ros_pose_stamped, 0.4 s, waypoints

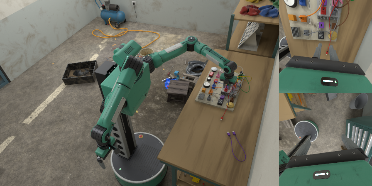R 262 -537 420, 0 0 -100, 0 -100 0, 110. L 653 446 214, 0 9 -100, 99 -10 -1, 27. Base. Camera 823 -962 1471, -42 60 -68, 87 48 -12
right_pose: {position: {x: 0.2625, y: -0.5368, z: 0.4199}, orientation: {x: 1.000, y: 0.000, z: -0.002, w: 0.000}}
right_gripper: {position: 0.1100}
left_pose: {position: {x: 0.6526, y: 0.4462, z: 0.2143}, orientation: {x: -0.742, y: -0.669, z: -0.030, w: 0.032}}
left_gripper: {position: 0.0268}
base: {forward: 0.0000, left: 0.0000, turn_left: 0.000}

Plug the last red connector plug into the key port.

right_pose: {position: {x: 0.2615, y: -0.5371, z: 0.4199}, orientation: {x: 1.000, y: 0.000, z: -0.001, w: 0.000}}
left_pose: {position: {x: 0.6730, y: 0.3378, z: 0.1888}, orientation: {x: -0.763, y: -0.629, z: 0.117, w: -0.096}}
left_gripper: {position: 0.0298}
base: {forward: 0.0001, left: 0.0000, turn_left: -0.001}
